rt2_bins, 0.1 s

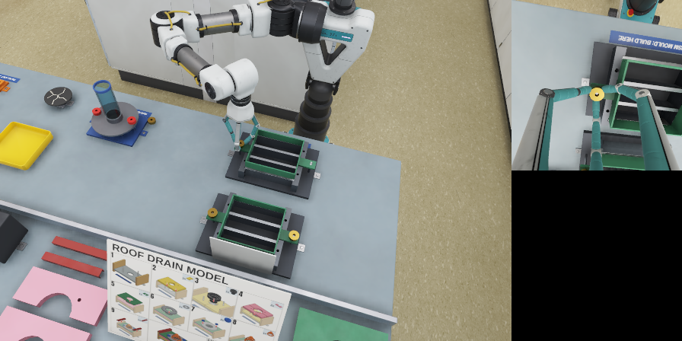R 460 -225 923, 0 0 -100, 38 93 0, 22, tips 0 -18 198, 16 9 199, -16 7 199. Base. Camera 1179 -15 1861, -55 -11 -83, -27 96 5

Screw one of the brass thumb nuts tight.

0 128 128 128 128 128 128 213 128 126 128 130 129 128 127 129 128 128 128 128
